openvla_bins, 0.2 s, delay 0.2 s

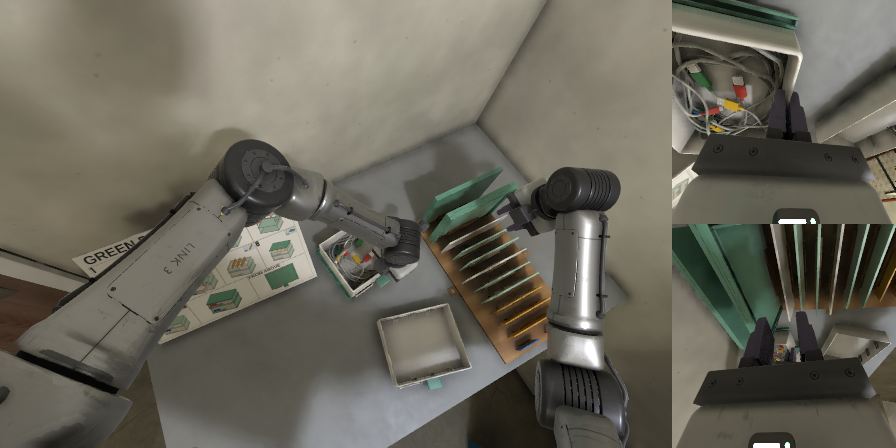R 384 -15 670, -9 23 97, 44 88 -17, 30. L 134 108 775, 1 41 91, 57 74 -34, 3. Base. Head 17 66. Camera 816, 0 -41 -91

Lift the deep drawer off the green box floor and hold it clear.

127 129 135 128 128 128 82 127 124 120 128 128 128 1 128 128 128 128 128
